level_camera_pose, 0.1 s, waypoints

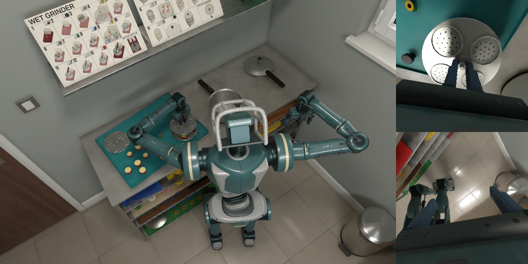R 447 1304 921, 0 100 0, 100 0 7, 110. L -191 1401 1034, 0 100 -1, 71 0 71, 17. Base. Camera 1498, -6 82 56, 100 7 0
R612826480500600500600500507110 L452850509500600499571500571017 B500500500

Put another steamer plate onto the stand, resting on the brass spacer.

L452855509500600500571500571012
